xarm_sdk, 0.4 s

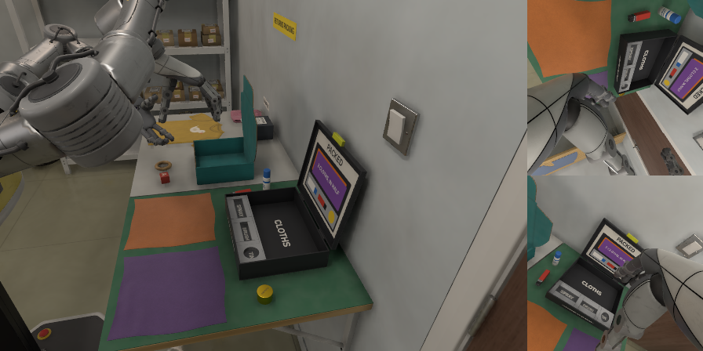R 562 17 399, 0 0 -100, 100 0 0, 104, tips 9 -10 133, 25 112 135, 7 113 135, -11 113 131. L 487 175 331, 55 -80 23, -13 20 97, 104, tips 9 10 133, 25 -112 135, 6 -113 135, -11 -113 131. Base. Camera 563 -742 701, 20 82 -53, 97 -22 2
right.set_servo_cartesian([561.8, 17.1, 399.3, -179.9, 0.2, 90.0])
right.set_gripper_position(850)
right.move_thumb(8.8, -9.9, 133.1)
right.move_index(24.9, 112.3, 134.9)
right.move_middle(6.5, 112.7, 135.3)
right.move_ring(-11.4, 113.1, 131.3)
left.set_servo_cartesian([487.1, 175.5, 331.0, 76.6, 0.4, 34.5])
left.set_gripper_position(850)
left.move_thumb(8.8, 10.0, 133.1)
left.move_index(24.9, -112.4, 134.9)
left.move_middle(6.5, -112.7, 135.3)
left.move_ring(-11.4, -113.3, 131.3)
base.move(0.0, 0.0, 0.0)

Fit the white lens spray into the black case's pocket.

right.set_servo_cartesian([562.1, 17.0, 399.2, -179.9, 0.2, 90.0])
left.set_servo_cartesian([479.8, 168.1, 283.9, 104.4, -44.3, -7.7])
left.move_thumb(8.8, 9.9, 133.1)
left.move_middle(6.5, -112.6, 135.3)
left.move_ring(-11.4, -113.1, 131.3)
base.move(0.1, 0.0, 0.0)
